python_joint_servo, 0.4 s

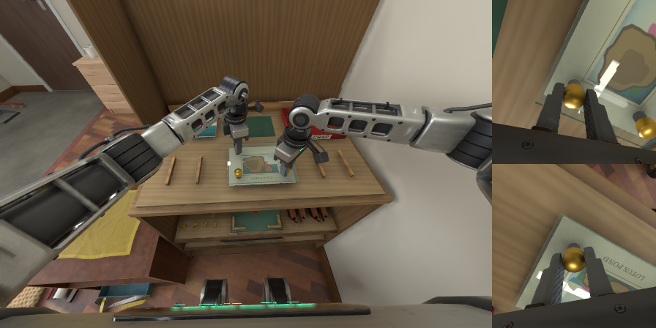R joints 77 37 -92 100 78 -83 -161, 437 -139 852, 0 0 -100, -71 71 0, 25. L joints 64 1 -59 55 -129 97 151, 539 21 852, 0 0 -100, -96 -29 0, 25. Torso joints 406. Base. Camera 116 -1 1273, 63 -1 -78, -2 -100 0
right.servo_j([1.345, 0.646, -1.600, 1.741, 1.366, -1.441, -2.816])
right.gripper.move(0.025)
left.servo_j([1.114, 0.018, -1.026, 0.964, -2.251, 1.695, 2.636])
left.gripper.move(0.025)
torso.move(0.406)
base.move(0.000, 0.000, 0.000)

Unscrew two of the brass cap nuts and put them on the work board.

right.servo_j([1.356, 0.649, -1.592, 1.751, 1.375, -1.456, -2.812])
right.gripper.move(0.019)
left.servo_j([1.125, 0.021, -1.022, 0.977, -2.243, 1.712, 2.640])
left.gripper.move(0.019)
